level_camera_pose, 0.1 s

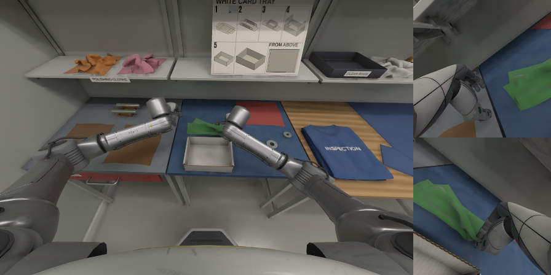R 119 575 535, 0 100 3, 3 -3 100, 0, tips 15 29 135, 20 44 129, 6 48 130, -11 52 132. L -177 544 589, 1 99 14, -4 14 -99, 54, tips 13 -16 134, 24 -86 135, 6 -86 135, -12 -86 132. Base. Head 0 50. Camera 630, 0 77 64, 100 0 0
R530644384500600503503497600000t500500500i500500500m500500500r500500500 L456636397501599514496514401054t500500500i500500500m500500500r500500500 B500500500 E500500

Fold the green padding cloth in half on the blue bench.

Rt501505499i501495497 Li500499500
